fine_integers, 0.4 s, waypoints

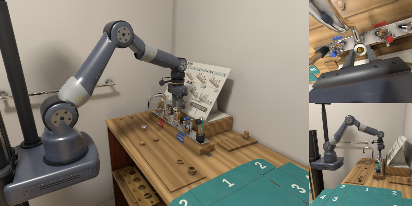R 616 43 148, 0 0 -100, -1 100 0, 37. Base. Camera 51 -730 510, 46 82 -34, 87 -49 -1
61566,4304,14798,-156,31406,36,3660,0,0,0

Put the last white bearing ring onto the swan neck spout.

61538,4184,14549,-155,31387,35,3400,-1,0,1
